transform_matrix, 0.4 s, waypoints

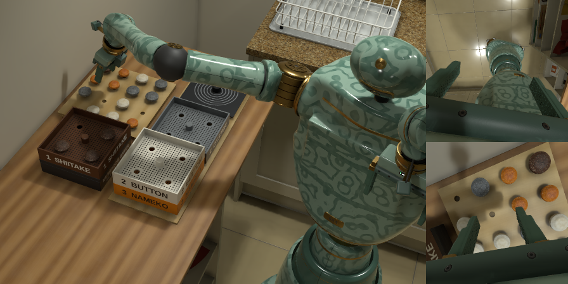R 185 -817 117, 4 -33 -94, -99 -13 1, 58. L 309 162 377, 0 0 -100, 0 -100 0, 110. Base. Camera 1183 330 1327, -57 -41 -71, -62 78 5
right matrix: 0.128 -0.991 0.038 0.185 -0.933 -0.133 -0.335 -0.817 0.337 0.008 -0.942 0.117; gripper: 0.058
left matrix: 1.000 0.003 -0.002 0.309 0.003 -1.000 -0.003 0.162 -0.002 0.003 -1.000 0.377; gripper: 0.110
base: 0.000 0.000 0.000

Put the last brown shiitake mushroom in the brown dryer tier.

right matrix: 0.037 -0.999 0.012 0.092 -0.891 -0.038 -0.452 -0.915 0.452 0.006 -0.892 0.073
